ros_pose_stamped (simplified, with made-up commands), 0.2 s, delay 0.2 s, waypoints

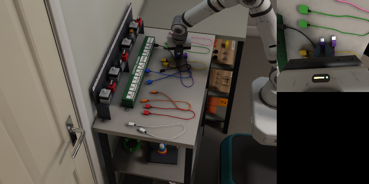R 528 -179 16, 3 -17 -98, -99 -14 0, 14. Base. Camera 438 1260 1314, 14 -66 -73, -99 -15 -6
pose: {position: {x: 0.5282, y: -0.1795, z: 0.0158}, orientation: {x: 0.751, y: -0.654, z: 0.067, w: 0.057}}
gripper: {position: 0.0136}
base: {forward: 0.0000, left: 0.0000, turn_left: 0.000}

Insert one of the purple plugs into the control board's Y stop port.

pose: {position: {x: 0.5293, y: -0.1758, z: 0.0658}, orientation: {x: 0.803, y: -0.589, z: 0.079, w: 0.056}}
gripper: {position: 0.0000}
base: {forward: -0.0005, left: 0.0000, turn_left: 0.000}
